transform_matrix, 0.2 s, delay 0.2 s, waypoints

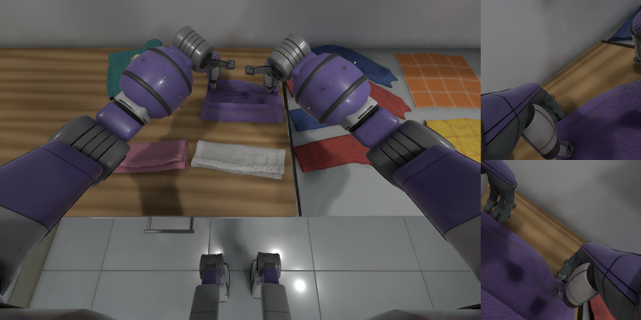R 620 -90 776, -3 0 -100, 100 -4 -3, 0, tips 15 43 122, 22 58 125, 3 57 125, -13 52 122. L 655 82 777, 2 0 -100, -100 6 -2, 42, tips 15 -19 124, 21 -75 126, 4 -75 126, -13 -75 121. Base. Head 0 66. Camera 154 0 1262, 41 0 -91, 0 -100 0
right matrix: 0.037 0.999 -0.029 0.620 0.999 -0.037 0.003 -0.090 0.001 -0.029 -1.000 0.776; gripper: 0.000; thumb: 0.015 0.043 0.122; index: 0.022 0.058 0.125; middle: 0.003 0.057 0.125; ring: -0.013 0.052 0.122
left matrix: -0.062 -0.998 0.015 0.655 -0.998 0.062 -0.003 0.082 0.002 -0.015 -1.000 0.777; gripper: 0.042; thumb: 0.015 -0.019 0.124; index: 0.021 -0.075 0.126; middle: 0.004 -0.075 0.126; ring: -0.013 -0.075 0.121
base: 0.000 0.000 0.000
head: 0.001 1.150

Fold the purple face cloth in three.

right matrix: 0.034 0.999 -0.037 0.621 0.999 -0.034 0.002 -0.090 0.001 -0.037 -0.999 0.775; thumb: 0.018 0.066 0.110; index: 0.020 0.040 0.118; middle: 0.004 0.049 0.121; ring: -0.013 0.053 0.122
left matrix: -0.061 -0.998 0.006 0.651 -0.998 0.061 -0.003 0.082 0.002 -0.007 -1.000 0.775; gripper: 0.020; thumb: 0.016 -0.034 0.122; index: 0.021 -0.067 0.125; middle: 0.004 -0.071 0.124; ring: -0.013 -0.069 0.121
base: -0.001 0.000 0.000
head: 0.003 1.139
